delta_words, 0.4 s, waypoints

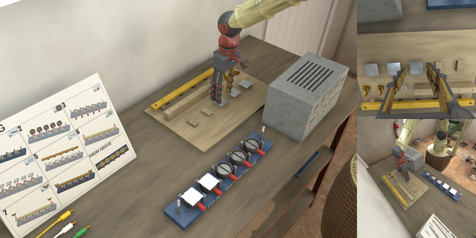R 163 822 1045, -1 100 0, -70 -1 -71, 60. Base. Camera 1740, 0 67 74, 100 0 0

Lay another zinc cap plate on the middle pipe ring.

R right 2 down 25 near 1 tipaway 1 tipright 1 close 5 B500500500
